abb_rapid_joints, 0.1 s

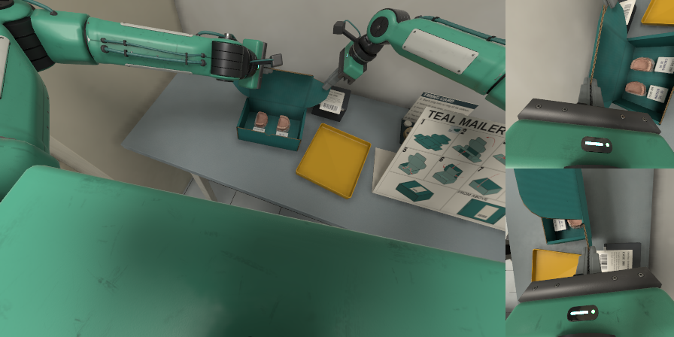R joints 84 30 -94 75 105 -65 -49, 707 -106 197, 2 41 -91, 100 -2 1, 2. L joints 89 41 -104 113 31 -47 -1, 667 84 258, 73 -36 -59, -62 2 -78, 2. Torso joints 716. Base. Camera 118 14 687, 44 10 -89, 21 -98 0
T_ROB_R: MoveAbsJ [84.3,30.3,-93.7,74.7,104.6,-65.0,-49.1], vmax, fine, tool0;
T_ROB_R: g_MoveTo 1.7;
T_ROB_L: MoveAbsJ [89.3,40.8,-104.0,112.7,30.7,-47.4,-1.3], vmax, fine, tool0;
T_ROB_L: g_MoveTo 2.0;
Set_torso [716.3];
Set_base [0.0,0.0,0.0];

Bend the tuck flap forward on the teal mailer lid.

T_ROB_R: MoveAbsJ [84.2,30.2,-93.7,74.4,104.8,-65.2,-49.3], vmax, fine, tool0;
T_ROB_R: g_MoveTo 0.2;
T_ROB_L: MoveAbsJ [78.7,42.1,-100.7,115.3,3.0,-50.8,7.0], vmax, fine, tool0;
T_ROB_L: g_MoveTo 0.3;
Set_base [-0.1,0.0,0.0];
